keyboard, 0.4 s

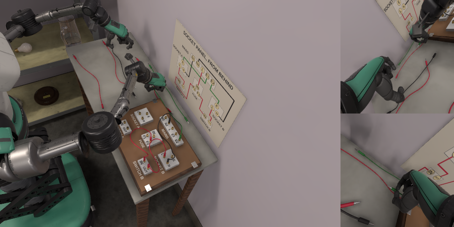R 14 867 739, 0 100 2, 86 -1 51, 0, tips 18 36 107, 19 53 108, 7 45 63, -10 43 57, -22 41 51. L -155 760 883, 0 100 0, -100 0 -6, 37, tips 15 -11 112, 15 -82 114, 7 -43 74, -10 -40 66, -21 -39 60. Base. Camera 900, 8 82 57, 99 -10 0

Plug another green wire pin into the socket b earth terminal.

R> d1 r4 s5
